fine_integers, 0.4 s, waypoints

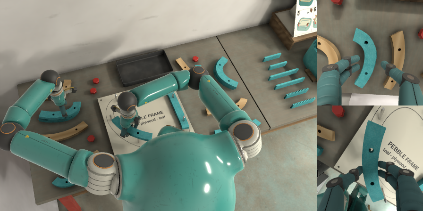R 297 105 110, 0 -1 -100, 73 -69 1, 29, tips 0 -23 145, 12 24 147, -12 24 147. L 488 372 76, 1 0 -100, -99 -10 -1, 48, tips 0 33 146, 12 -32 147, -12 -32 147. Base. Camera -304 185 1325, 49 -16 -86, -25 -97 4
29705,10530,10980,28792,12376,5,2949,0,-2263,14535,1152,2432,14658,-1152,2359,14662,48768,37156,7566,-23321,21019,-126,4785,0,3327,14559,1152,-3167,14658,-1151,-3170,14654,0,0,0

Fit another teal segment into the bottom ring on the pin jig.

29358,10508,10131,28722,12549,-6,1496,0,-910,14105,1152,1399,14407,-1151,1334,14409,48735,37079,4228,-23401,20895,64,4807,0,3360,14559,1151,-3185,14656,-1152,-3189,14652,4,-1,0
